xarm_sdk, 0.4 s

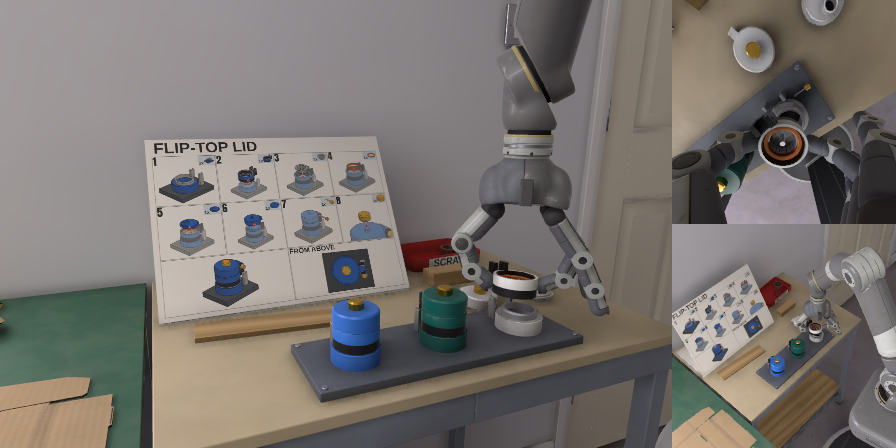R 492 -203 77, -1 1 -100, -76 -65 0, 51, tips 0 -39 165, 30 97 176, 0 35 163, -30 98 175. Base. Camera 93 319 303, 84 -50 -22, -51 -86 0
arm.set_servo_cartesian([491.9, -203.1, 77.0, -179.9, 0.7, -49.6])
arm.set_gripper_position(285)
arm.move_thumb(0.0, -39.1, 164.6)
arm.move_index(30.3, 97.0, 175.8)
arm.move_middle(0.0, 35.2, 163.2)
arm.move_ring(-30.3, 98.2, 175.3)
base.move(0.0, 0.0, 0.0)

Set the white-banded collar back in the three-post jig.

arm.set_servo_cartesian([490.3, -215.1, 62.3, -180.0, 0.2, -49.5])
arm.set_gripper_position(200)
arm.move_thumb(0.0, -25.5, 160.4)
arm.move_index(30.3, 96.6, 176.0)
arm.move_middle(0.0, 17.2, 158.2)
arm.move_ring(-30.3, 95.1, 176.5)
base.move(0.2, 0.0, 0.0)
